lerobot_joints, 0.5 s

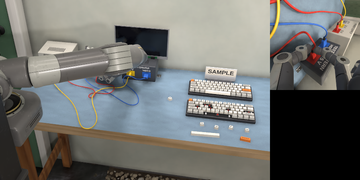R joints 68 84 59 82 -29 61 -124, 653 -118 868, 25 77 -59, 10 59 80, 2, tips 0 -20 176, 30 126 155, 0 5 170, -30 125 157. Torso joints 814. Camera -733 -652 1822, 79 20 -58, 24 -97 0
{"j1.pos": 68.1, "j2.pos": 84.1, "j3.pos": 58.8, "j4.pos": 82.0, "j5.pos": -29.3, "j6.pos": 60.9, "j7.pos": -123.9, "grip.pos": 1, "thumb_x.pos": 0.0, "thumb_y.pos": -19.9, "thumb_z.pos": 175.7, "index_x.pos": 30.3, "index_y.pos": 125.9, "index_z.pos": 155.3, "middle_x.pos": 0.0, "middle_y.pos": 5.0, "middle_z.pos": 169.8, "ring_x.pos": -30.3, "ring_y.pos": 125.1, "ring_z.pos": 156.6, "t1.pos": 814.3}

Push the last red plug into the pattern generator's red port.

{"j1.pos": 68.4, "j2.pos": 83.9, "j3.pos": 58.7, "j4.pos": 82.3, "j5.pos": -29.3, "j6.pos": 61.0, "j7.pos": -123.9, "grip.pos": 26, "thumb_x.pos": 0.0, "thumb_y.pos": -27.3, "thumb_z.pos": 176.3, "index_x.pos": 30.3, "index_y.pos": 126.0, "index_z.pos": 155.2, "middle_x.pos": 0.0, "middle_y.pos": 35.9, "middle_z.pos": 177.7, "ring_x.pos": -30.3, "ring_y.pos": 127.3, "ring_z.pos": 154.4, "t1.pos": 814.3}
